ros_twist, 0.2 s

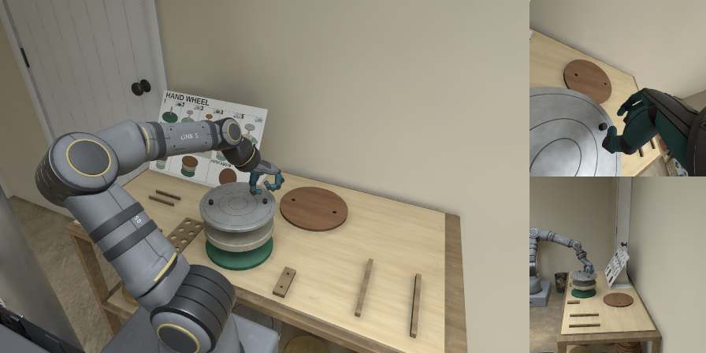R 452 53 191, -2 -2 -100, 71 -71 0, 13, tips 14 21 91, 14 57 92, 5 36 62. Base. Camera -190 -218 701, 77 33 -55, 41 -91 2

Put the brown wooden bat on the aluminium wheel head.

twist: {linear: {x: 0.002, y: 0.001, z: 0.156}, angular: {x: 0.00, y: 0.00, z: 0.00}}
gripper: {position: 0.013}
thumb: {thumb_x: 0.000, thumb_y: 0.000, thumb_z: 0.000}
index: {index_x: 0.000, index_y: 0.000, index_z: 0.000}
middle: {middle_x: 0.000, middle_y: 0.000, middle_z: 0.000}
cmd_vel: {linear: {x: 0.000, y: 0.000}, angular: {z: 0.00}}
